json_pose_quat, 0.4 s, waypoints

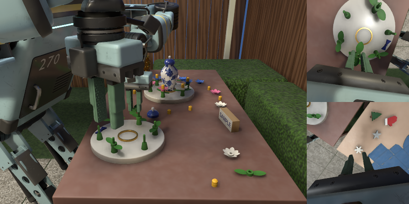R 483 -380 281, 0 0 -100, 94 -35 0, 27. L 369 8 109, 0 0 -100, -100 -6 0, 18. Base. Camera 657 -695 461, -28 87 -40, 95 30 -1
{"right": {"position": [0.483, -0.380, 0.281], "rotation": [0.001, 0.822, 0.570, -0.001], "gripper": 0.027}, "left": {"position": [0.369, 0.008, 0.109], "rotation": [0.000, 0.728, -0.685, 0.001], "gripper": 0.018}, "base": [0.000, 0.000, 0.000]}

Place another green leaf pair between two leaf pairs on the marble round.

{"right": {"position": [0.483, -0.380, 0.282], "rotation": [0.001, 0.822, 0.570, 0.000]}, "left": {"position": [0.299, -0.058, 0.102], "rotation": [0.001, 0.698, -0.716, -0.001], "gripper": 0.014}}
